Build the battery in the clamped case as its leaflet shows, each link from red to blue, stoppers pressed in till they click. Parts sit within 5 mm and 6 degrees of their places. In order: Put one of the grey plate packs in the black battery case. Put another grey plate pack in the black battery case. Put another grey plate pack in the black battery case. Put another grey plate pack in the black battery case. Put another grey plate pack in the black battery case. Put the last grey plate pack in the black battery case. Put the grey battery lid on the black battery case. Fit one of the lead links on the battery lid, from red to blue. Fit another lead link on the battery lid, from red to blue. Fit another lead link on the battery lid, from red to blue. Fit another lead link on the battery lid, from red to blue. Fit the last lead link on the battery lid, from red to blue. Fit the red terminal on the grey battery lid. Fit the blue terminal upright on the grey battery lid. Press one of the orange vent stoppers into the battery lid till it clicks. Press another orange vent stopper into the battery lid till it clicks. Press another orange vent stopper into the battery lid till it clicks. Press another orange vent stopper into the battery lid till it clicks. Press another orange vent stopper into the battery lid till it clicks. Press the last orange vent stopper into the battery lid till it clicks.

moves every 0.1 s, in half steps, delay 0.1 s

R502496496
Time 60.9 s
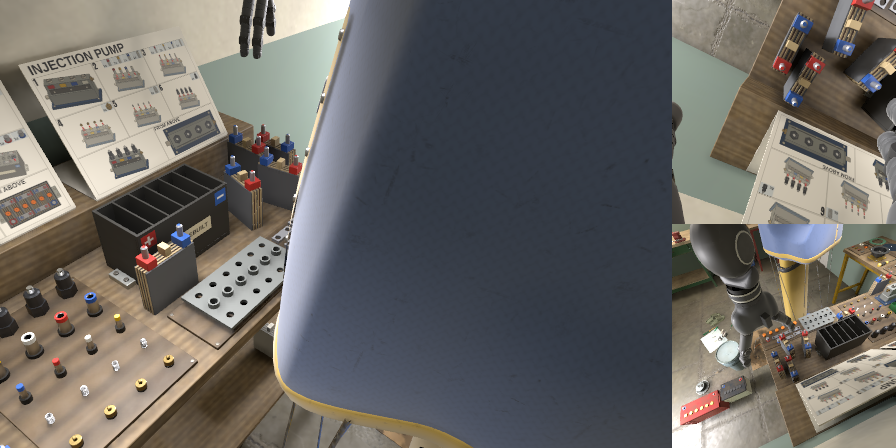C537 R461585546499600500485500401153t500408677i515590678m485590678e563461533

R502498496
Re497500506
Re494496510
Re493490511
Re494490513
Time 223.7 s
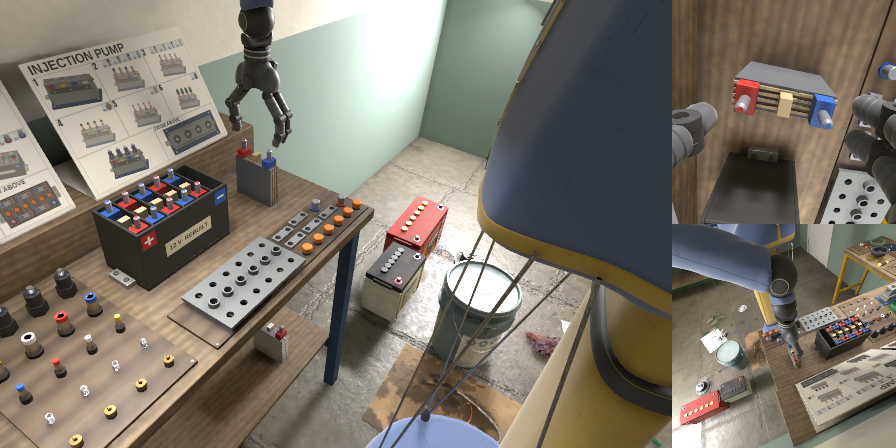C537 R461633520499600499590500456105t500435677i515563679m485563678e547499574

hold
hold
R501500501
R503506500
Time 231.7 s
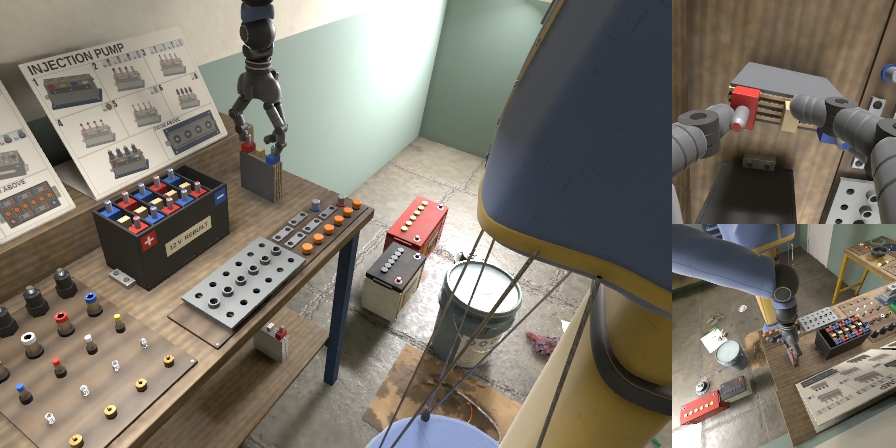C537 R462637519499600501590501456064t500451677i515513672m485561678e545501574

R493390493t500530493m500455493e488444486
R485398481t500531491i500494499m500460493e471452475
R474430464t500488505i500521506m500508504e450462463
R459448450
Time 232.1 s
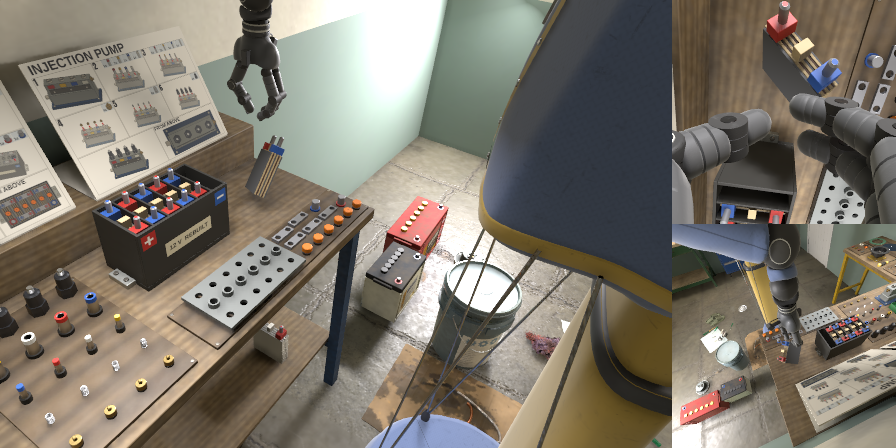C537 R461616517499600501590501456012t500481670i515512672m485519672e547489574

R470472462
R490488485
R506500503
hold
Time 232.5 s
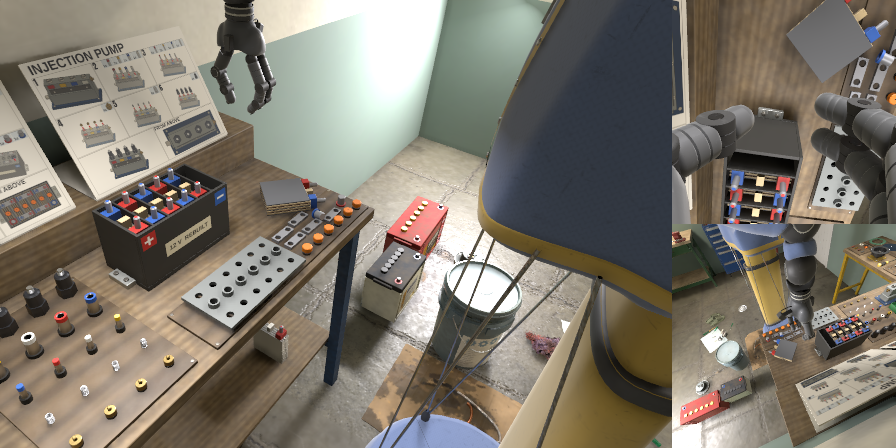C537 R455609510500600501590500456047t500465676i515533678m485534678e541485569

hold
hold
R504506501500502500500t500498500i500502500m500502500
R509514503499506501500t500490500i500511500m500510500
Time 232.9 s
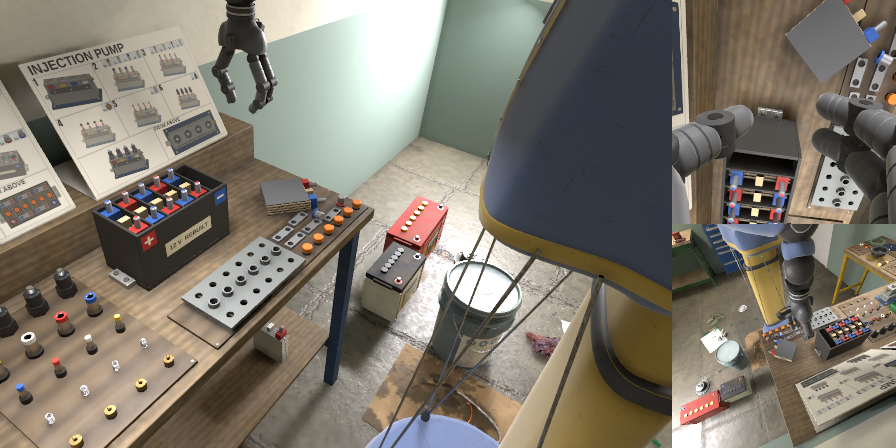C537 R455608510500600500590501456048t500464676i515534678m485534678e541485569

R518524504496512502500t500482500i500519500m500518500
R524534507494516500500t500476500i500524500m500524500
R528540508494518500500t500474500i500526500m500527500
R527542506494520503500t500475500i500526500m500527500
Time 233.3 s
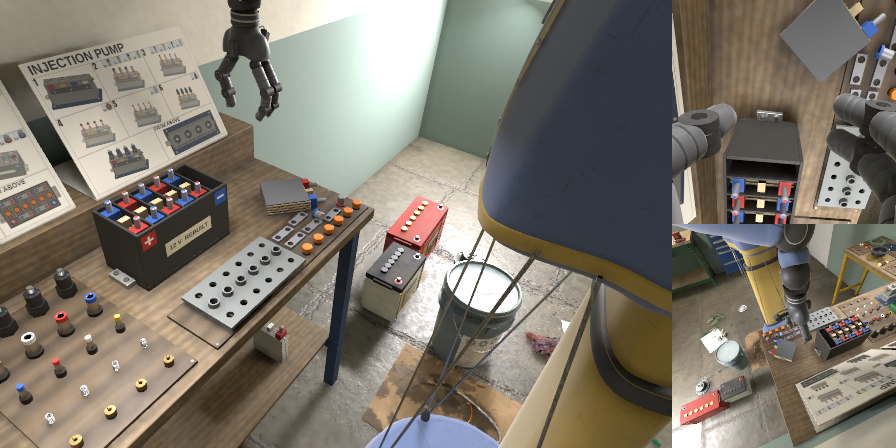C537 R458613510499600498586500449082t500447677i515551678m485551679e544489571

R527544506494520503500t500483500
R527544506494520503500t500489499m500509499
R527544509494520503500t500495500
R527542509493520504500t500498500e511532508
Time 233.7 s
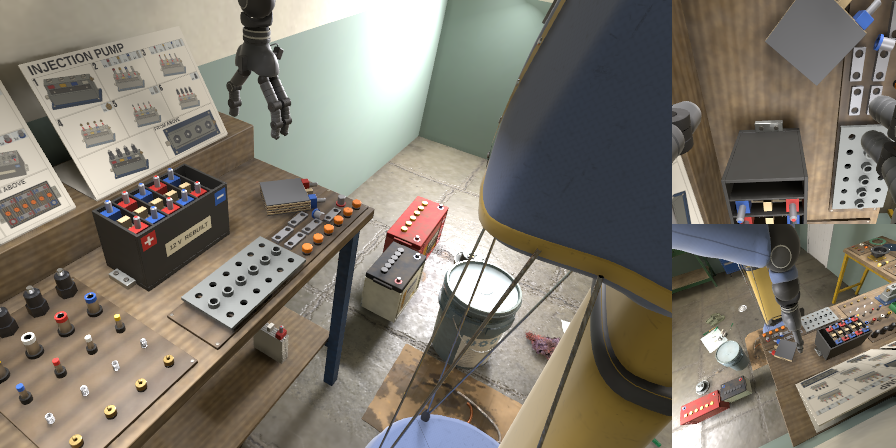C537 R463622512498600495578499437132t500422677i515576678m485577679e549496576

R528542508494520503500t500501500e514534511
R527542506496520504500t500501500e513536510
R528544505496520504500e514540511
R527542506494520506500e516536512
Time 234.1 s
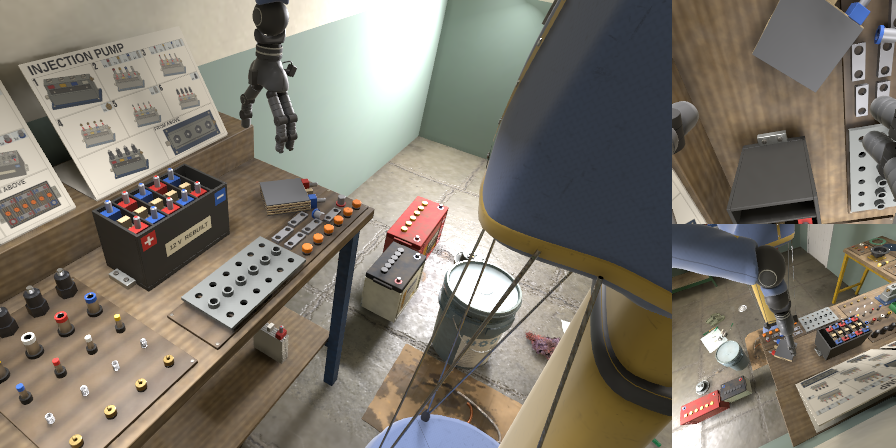C537 R467631513494599492568498427134t500421677i515577678m485577678e556503579

R528546508493520504500
R528546508494520503500
R527540506496520504500
R528544508496520504500
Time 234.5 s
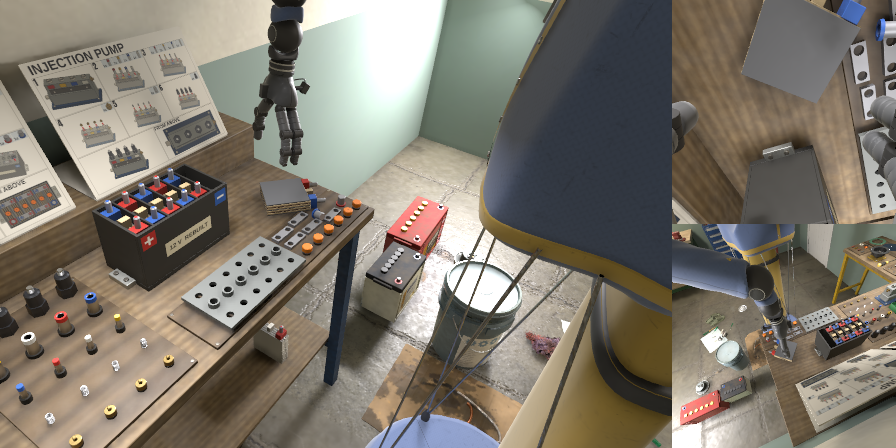C537 R472640514490599489557496418134t500421677i515577678m485577678e563510583

R528544508494520506500
R528544508496520507500
R527542506496520507500e516528504
R527542506497520506500e516530504
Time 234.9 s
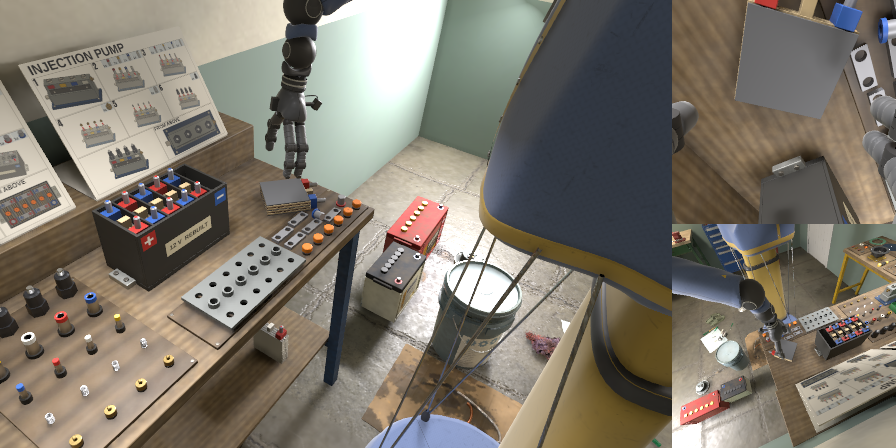C537 R477649515485598488544495410134t500421677i515577678m485577678e570517586

R527540506496518504500e514530503
R526538505496516504500
R518528504497512506500
R513518504499508504500
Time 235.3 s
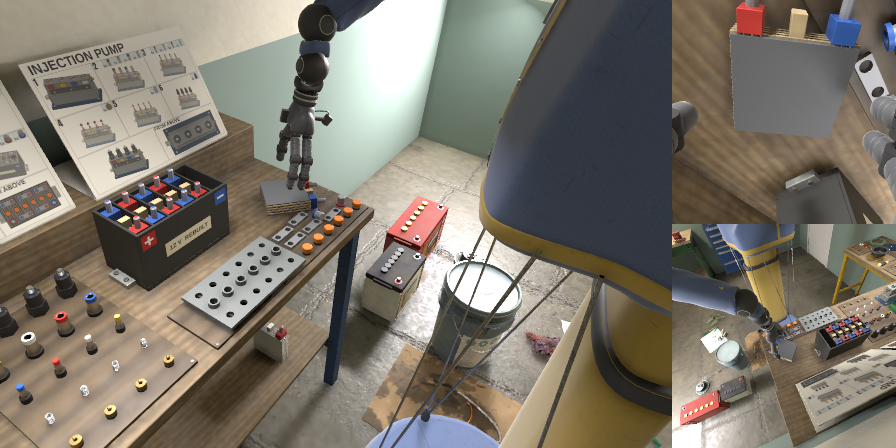C537 R482657516481597487532494405134t500421677i515577678m485577678e576522587

R507508501
R504504501
R503502500500500500500
hold
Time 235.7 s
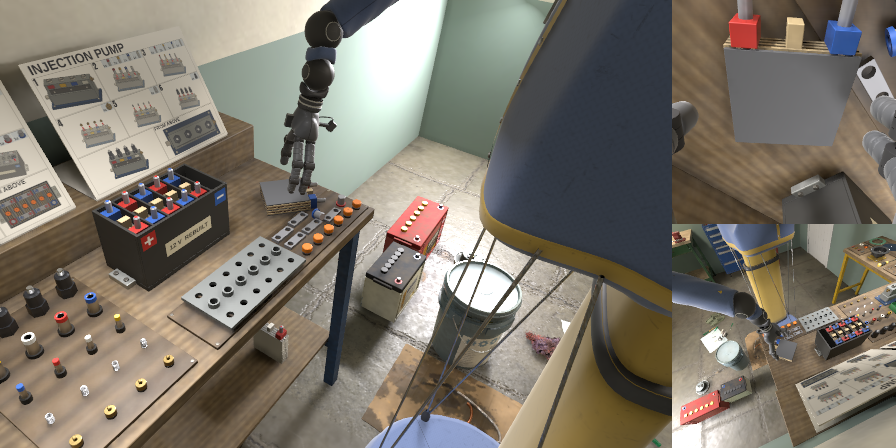C537 R483659517479597487529494404134t500421677i515577678m485577678e579524588

hold
R501508499501500499500
R500518497503500497500
R496530493504500496500
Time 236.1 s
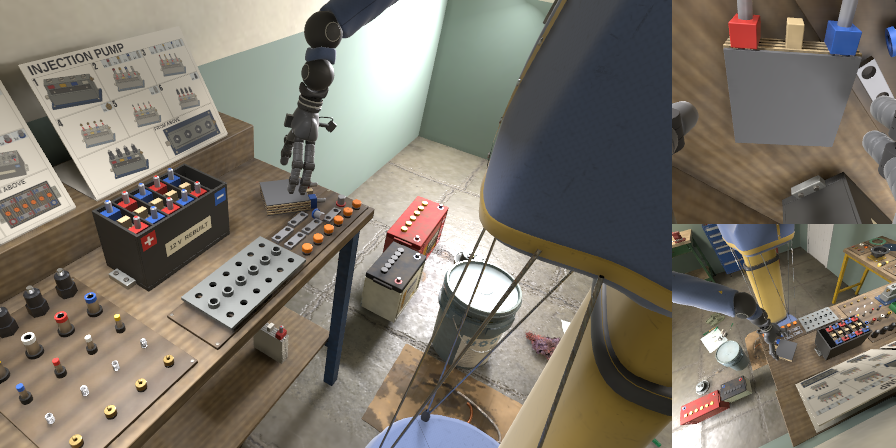C537 R483660517479597488528494404134t500421677i515577678m485577678e578524588

R494536492504500496500
R494538492503500497500
R496534496501502499500
R500532497
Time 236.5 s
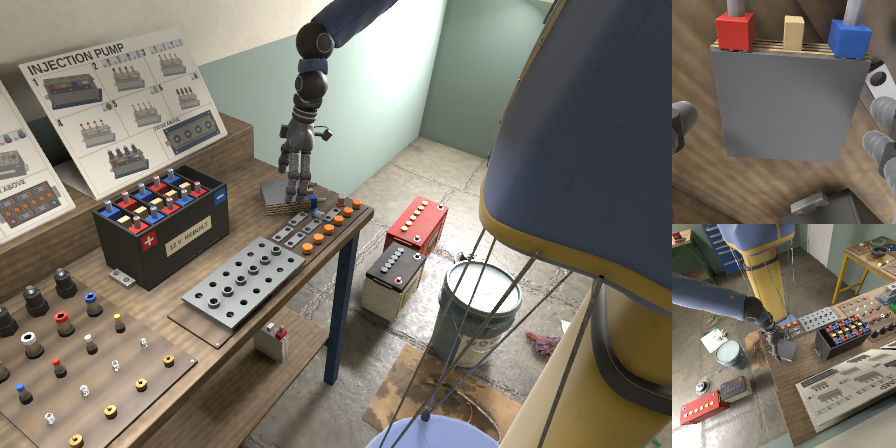C537 R481667515482598490528496404134t500421677i515577678m485577678e571528585

R499530499e466516484
R499524499e466512484
R499514499e471508486
Re481510490
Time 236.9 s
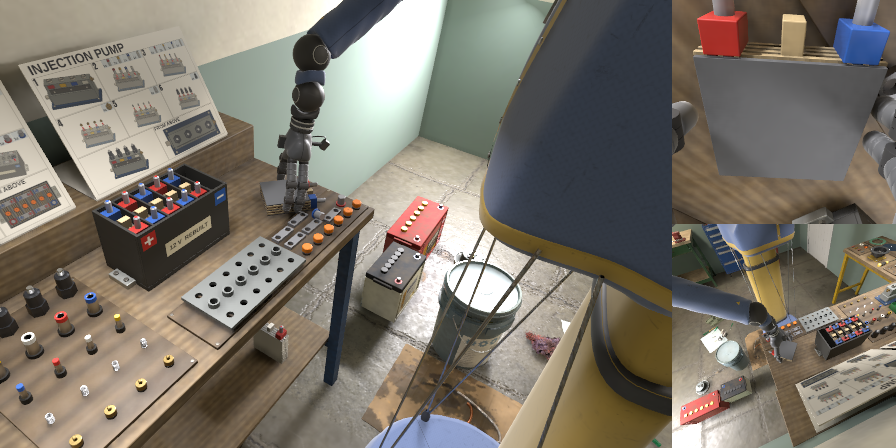C537 R481672514483598491528496404134t500421677i515577678m485577678e568531583

R503504503
hold
hold
Rt500504500i500495500m500496500
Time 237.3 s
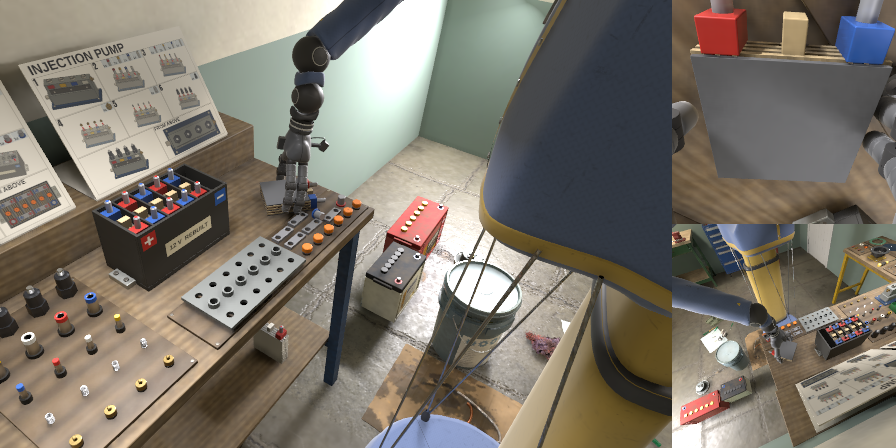C537 R480673514482598490528495404135t500421677i515578678m485577678e568531583

Rt500512500i500487500m500488500
Rm500488500
Rt500508500i500486501m500488500
R503502503503500500500t500499500i500497501m500499500
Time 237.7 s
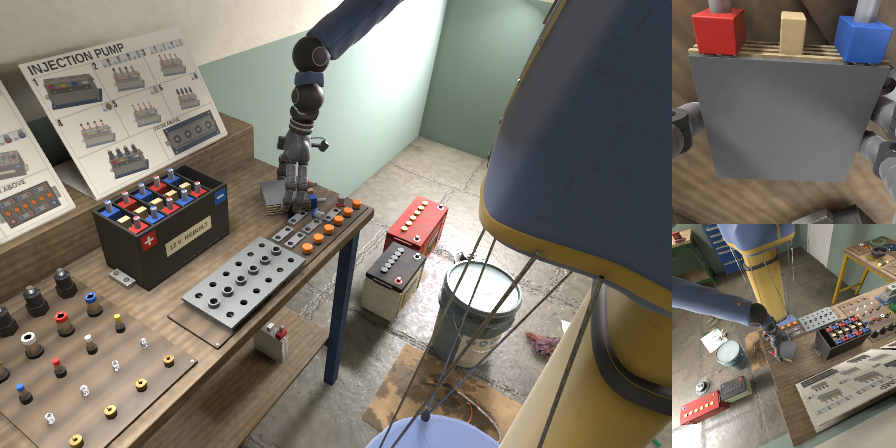C537 R480673514483598490528495404118t500430677i515572677m485570678e568531583

Rt500507502i500489502m500489501
Rt500522502i500479502m500479501
Rt500533500i500470501m500470500
Rm500470500
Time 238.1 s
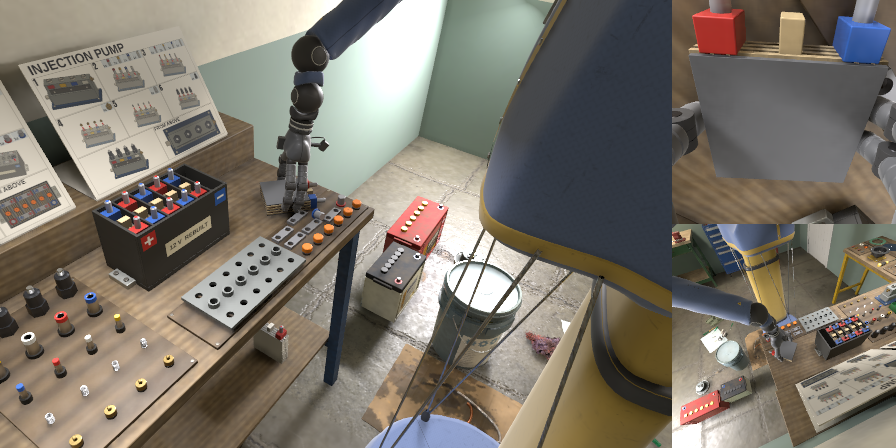C537 R480673514483598490528495404115t500432678i515569678m485568678e568531583

Rt500535498i500469500m500467499
hold
Rm500467499
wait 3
R503500503
R503494503
R501486501
R501472501
R500458500
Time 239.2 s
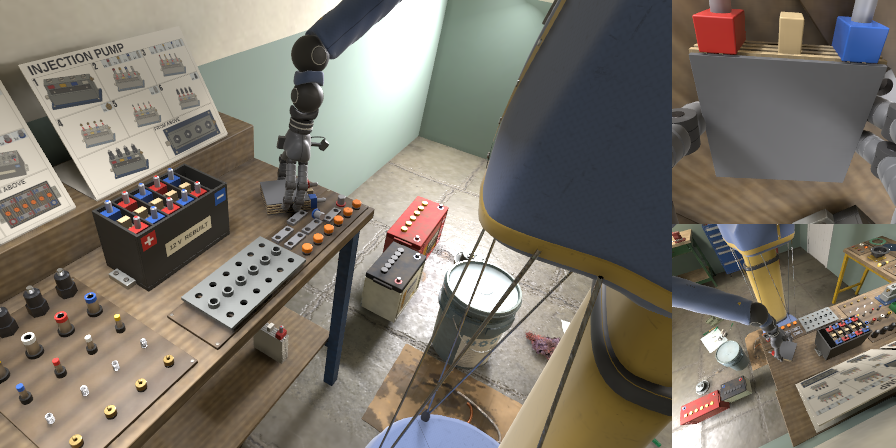C537 R480673514483598491527495404113t500432678i515567678m485567678e568531583

R501448501
R503438500
R501442501500502500500
R500448500500504497500e477470495
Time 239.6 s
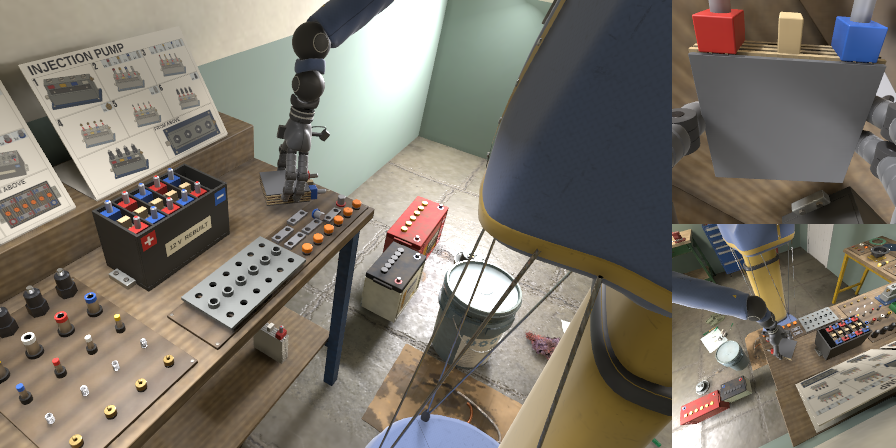C537 R480664514483598491527496404113t500431678i515567678m485567678e570527585

R499462501503510491500
R496468502504516487500
R493476502504522484500
R492482503504528482500
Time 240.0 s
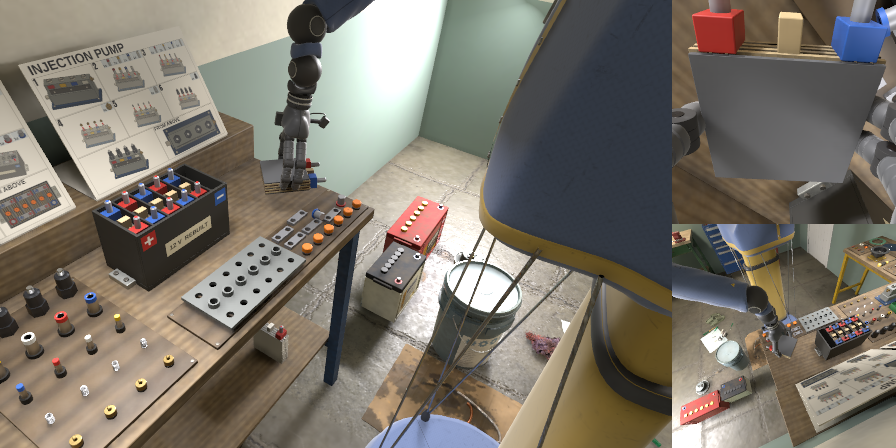C537 R480656514487599493521496402113t500431678i515567678m485567678e567522584

R490486502504530479500
R490488502501532476500
R489490503501534476500
R489492503499536475500e426506459
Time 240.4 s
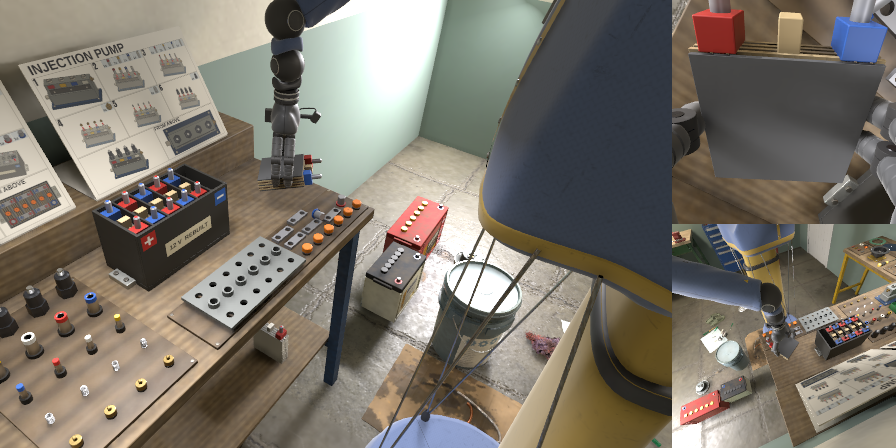C537 R478654515500600496499496400113t500431678i515567678m485567678e556521579

R489494503498536476500e428508459
R487494505497536475500e431506459
R489496506494536475500e431496459
R487494507492536476500e435490460
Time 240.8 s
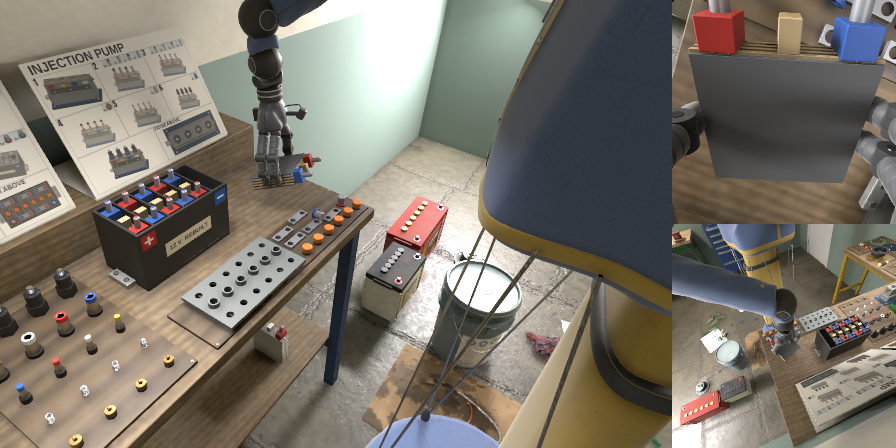C537 R476654515517598492473497404113t500431678i515567678m485567678e546522574

R487494507490536476500e444502463
R490496507490536476500e451506464
R492500509488538478500e451508467
R489498509487538479500e460514470
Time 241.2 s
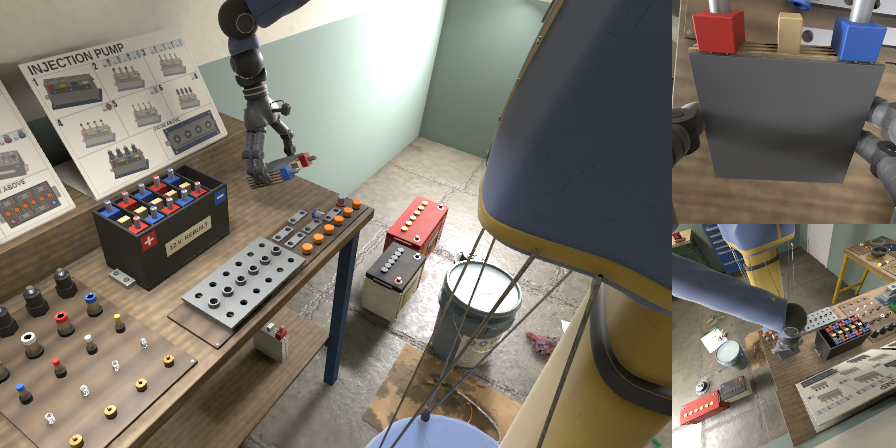C537 R473655516530593479448498415113t500431678i515567678m485567678e539521569

R490498510484536479500
R492498509483536481500e471530475
R493500510481536482500e474528478
R495498509480536483500e481532482
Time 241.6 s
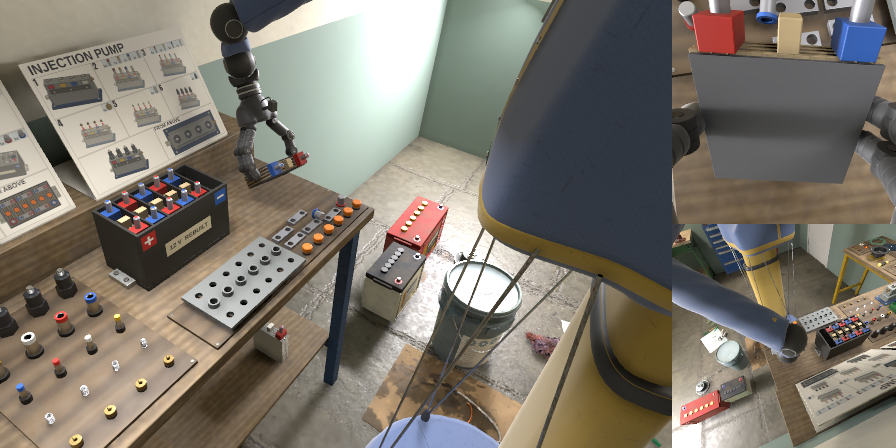C537 R471655517535585461427499432113t500431678i515567678m485567678e536524567

R493498510478538485500e488538486
R495500509477538486500e496548490
R497502509476536488500e503554491
R496502507476536491500e511558497
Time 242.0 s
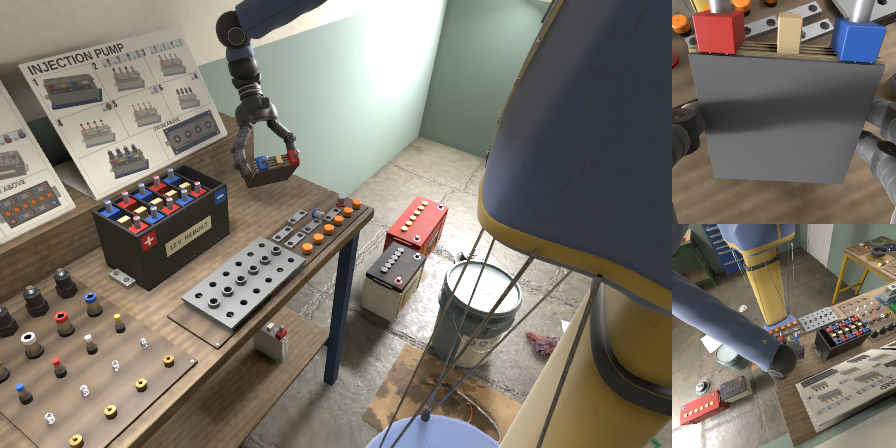C537 R469656518531574440411500454113t500431678i515567678m485567678e539531568

R496502507474538492500e524560501
R499502507473538494500e531562505
R499502507473538496500
R499502504473538496500
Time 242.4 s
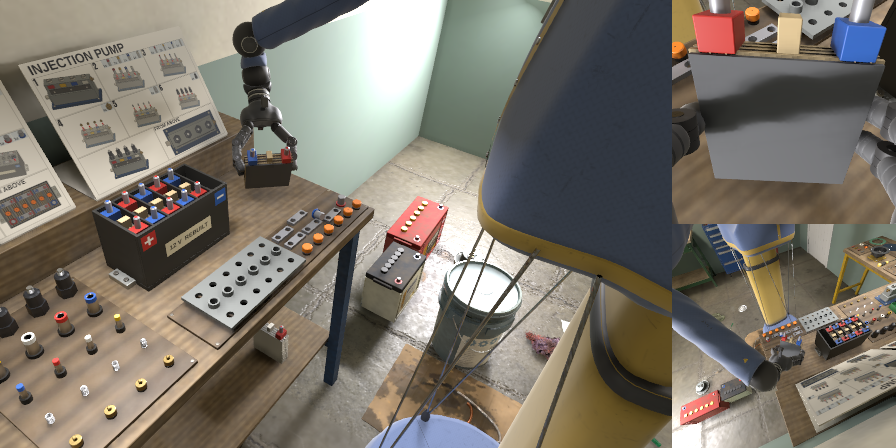C537 R467656518517560422402501479113t500431678i515567678m485567678e549542571

R500504506473538499500
R499504504472536501500
R499504504472536503500
R499502501473536505500
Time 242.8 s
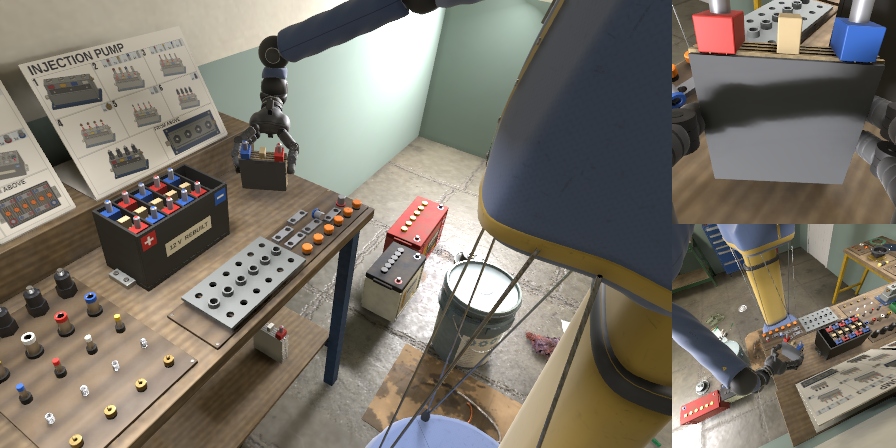C537 R465657519497544410400501504113t500431678i515567678m485567678e565556575

R500506503475536506500
R499506501477534506500
R500512503482528507500
R500514500485522507500
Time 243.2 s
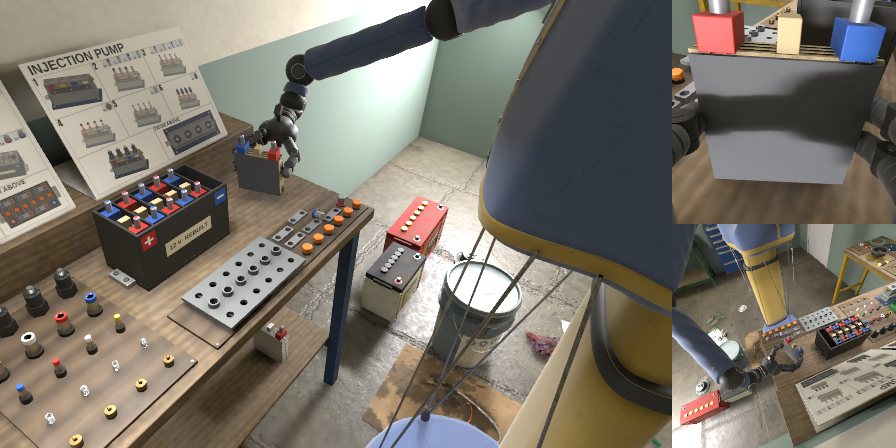C537 R463658520474529408404501528114t500431678i515567678m485567678e585572575

R500520500489514506500
R501524499493508504500
R501524499497504503500
R504522498
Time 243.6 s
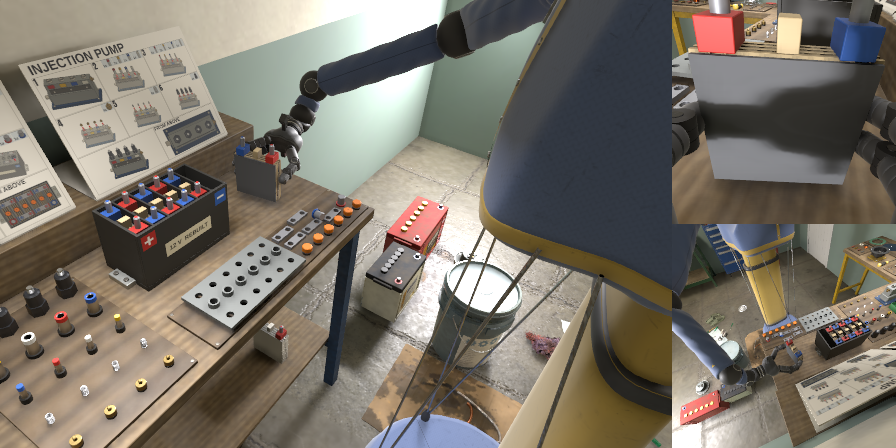C537 R462663520463521409407501538114t500431678i515567678m485567678e592580572

R503516500
R503512500
R504508498i500473499
R504508498
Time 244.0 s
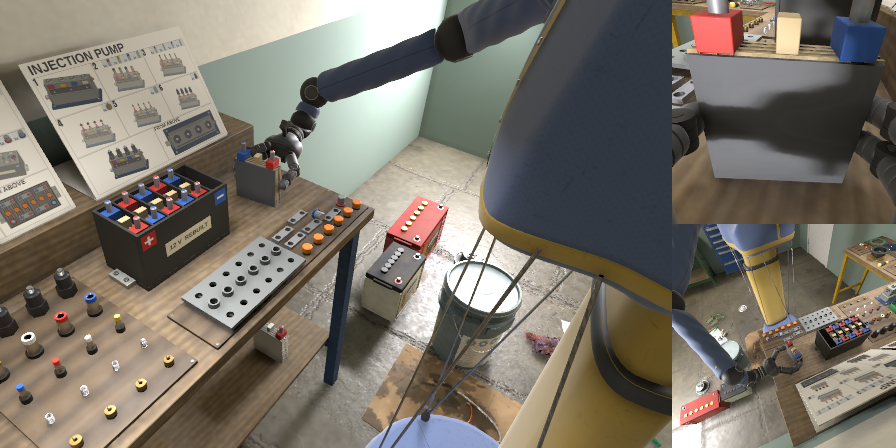C537 R462666520462520410408500538114t500431677i515566678m485566678e591582571

hold
hold
R501496501500500500500
hold
